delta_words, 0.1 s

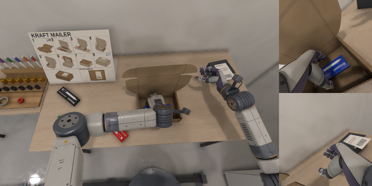R 306 577 414, -76 41 50, 57 6 82, 46, tips 15 16 125, 21 77 126, 4 77 125, -12 78 122, -28 80 110. L 89 687 271, 0 100 2, 8 2 -100, 90, tips 15 6 124, 21 -99 126, 4 -99 125, -13 -100 121, -27 -99 105. Base. Camera 728, -1 88 47, 100 2 0

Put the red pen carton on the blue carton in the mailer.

R right 0 open 1t500500500i500500500m500500500r500500500l500500500 L left 5 up 54 near 2 cw 1 open 1t500501500i500499500m500500500r500500500l500500500 B500500500
